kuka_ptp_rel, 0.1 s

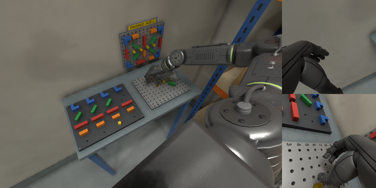R joints 62 86 -90 101 108 -28 -39, 449 -398 945, 3 1 -100, 80 60 3, 30, tips 12 18 104, 20 60 105, 5 60 105, -8 35 54, -17 32 48. L joints 143 61 -128 129 81 -67 67, 460 219 1209, 0 0 -100, -100 0 0, 81, tips 13 10 103, 18 -89 104, 3 -90 105, -11 -90 102, -24 -88 86. Torso joints 819. Base. Head -38 53. Camera 111 -47 1481, 47 -37 -80, -62 -78 0

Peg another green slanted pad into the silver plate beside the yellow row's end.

R: PTP_REL {A1 3.70, A2 -1.77, A3 -3.58, A4 1.61, A5 -6.08, A6 -0.04, A7 7.41}
R: GRIP(30.3)
